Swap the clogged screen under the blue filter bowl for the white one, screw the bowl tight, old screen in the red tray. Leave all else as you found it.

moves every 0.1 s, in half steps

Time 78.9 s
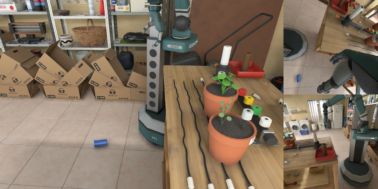C530 R513557509448580529561559447084t515498625i521596626m504596626e560476583

R499500502 B500500526
B500500514
B498500502
B490500489
R497500500 B478500475
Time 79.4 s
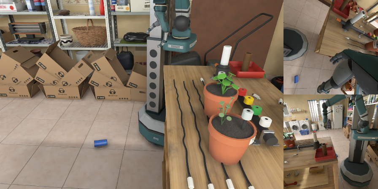C530 R516557508447580527563559449084t515498625i521596626m504596626e560476584

R493498503 B465501461
B454502449
R498500503500502500500 B446503441
B441503437
B437504433
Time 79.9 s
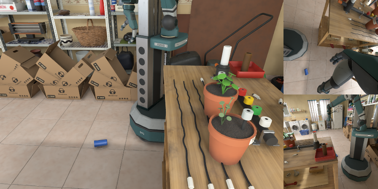C530 R479557529453580536553559439084t515498625i521596626m504596626e532476598

B436504432
B438504435
B444503441
R501500498 B451503448
B460502458
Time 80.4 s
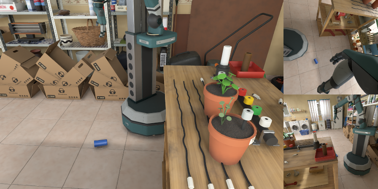C530 R430557573464581547536558427084t515498625i521596626m504596626e501476623

B472501471
R504498498 B484501484
R505498494
R502500497
hold
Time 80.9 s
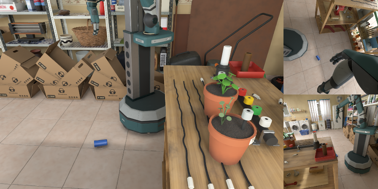C530 R421557584466580549531558425084t515498625i521596626m504596626e495476630

hold
B500500500
R501502498
R500508500e500508500
R500516500e500518500
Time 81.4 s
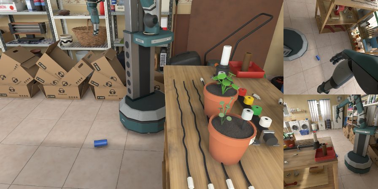C530 R421558584466581549531558425084t515498625i521596626m504596626e495476630

R500522500e500524500
R500526500e500528500
R500534500e500534500
R500540500e500540500
R500544500e500542500
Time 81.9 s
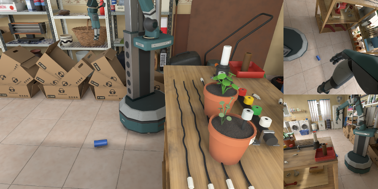C530 R421567584466581549531558425084t515498625i521596626m504596626e495485630

R500550500e498542499
R500548500e498542499
R500544500e500542500
R500544500e500542500
R500542500e500542500
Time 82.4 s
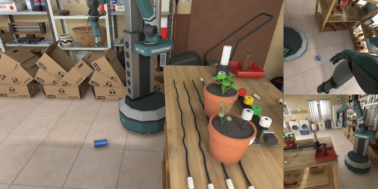C530 R421579584466581549531558425084t515498625i521596626m504596626e495496630

R500540500e500542500
R500540500e500542500
R500542500e500542500
R500542500e500542500
R502542501e500542500
